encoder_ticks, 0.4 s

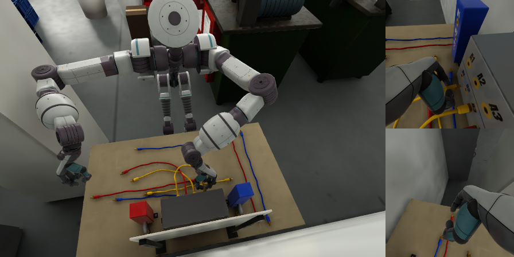R joints 132 81 -97 110 -112 81 -43, 720 -527 205, 50 35 -79, -1 -91 -41, 16, tips 24 33 133, 25 84 135, 9 54 93. L joints 136 21 -121 98 -105 78 9, 808 42 63, 49 -27 -83, 8 -93 35, 2, tips 24 -41 133, 27 -70 136, 9 -56 78. Torso joints 390. Base. Camera 1073 -98 1069, -54 13 -83, 19 98 3
3551,2969,948,3301,771,2972,1556,16,24,33,133,25,84,135,9,54,93,3592,2283,669,3168,855,2941,2147,2,24,-41,133,27,-70,136,9,-56,78,390,0,0,2048

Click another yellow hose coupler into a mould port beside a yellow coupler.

3551,2969,948,3301,771,2971,1556,17,24,32,133,25,85,135,9,54,93,3592,2281,670,3167,854,2938,2139,0,27,-51,129,28,-61,131,9,-56,78,390,0,0,2048
